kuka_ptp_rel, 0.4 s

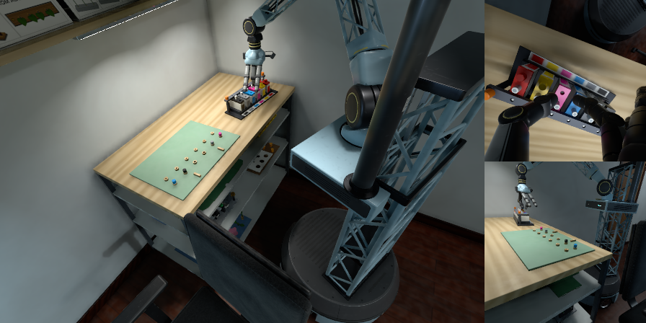R joints 36 47 40 93 -31 55 -113, 756 -109 948, -5 5 -100, -59 80 7, 26, tips 0 -26 176, 30 124 158, 0 24 178, -30 123 159. Torso joints 516. Base. Camera -237 684 1606, 60 -38 -70, -61 -79 -9

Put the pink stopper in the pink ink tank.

PTP_REL {A1 -5.76, A2 -3.10, A3 -0.06, A4 7.10, A5 0.40, A6 -4.72, A7 8.67}
GRIP(26.2)
SET_index({index_x 0.0, index_y 1.0, index_z -1.1})
